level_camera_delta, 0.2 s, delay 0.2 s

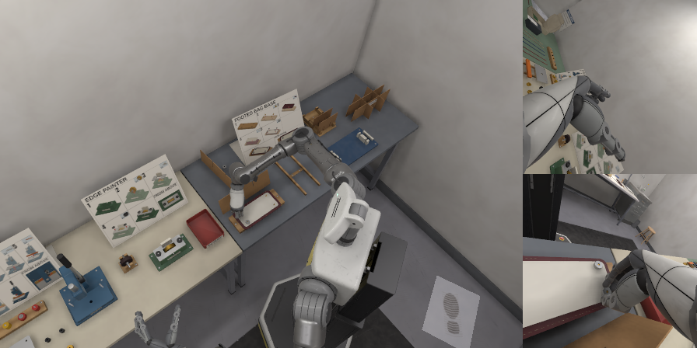R -34 1690 870, 1 100 1, -7 1 -100, 14, tips 16 34 134, 26 64 135, 7 65 135, -11 45 61. L -271 1247 279, -19 -17 97, 98 -2 19, 104, tips 9 10 133, 25 -112 135, 7 -113 135, -11 -113 131. Base. Camera 1735, 4 84 54, 100 -4 0

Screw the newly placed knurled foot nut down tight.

R500501498499596501486t500510497i499496499m499494498r500501499 L500500500500500500500 B500500500
